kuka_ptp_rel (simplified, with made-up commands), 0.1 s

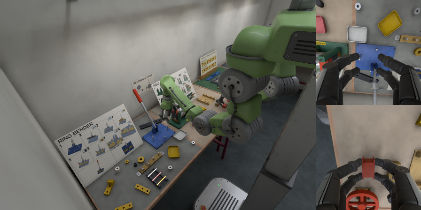R joints 39 -30 60 63 37 -114 -5, 343 -413 45, 0 0 -100, 100 5 0, 21, tips 19 -18 146, 18 19 146, -18 18 146, -18 -19 146. L joints -10 -13 59 67 117 151 42, 480 126 178, 0 0 -100, -8 100 0, 39, tips 18 27 146, 18 -27 146, -18 -27 146, -18 27 146. Torso joints 827. Base. Camera -61 698 841, 61 -55 -58, -71 -71 -7

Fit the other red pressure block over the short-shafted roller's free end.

R: PTP_REL {A1 -2.05, A2 -1.03, A3 2.16, A4 0.64, A5 1.57, A6 -2.72, A7 0.21}
R: GRIP(6.4)
L: PTP_REL {A1 2.81, A2 -2.01, A3 0.05, A4 1.67, A5 0.53, A6 -0.62, A7 -1.29}
L: GRIP(38.8)
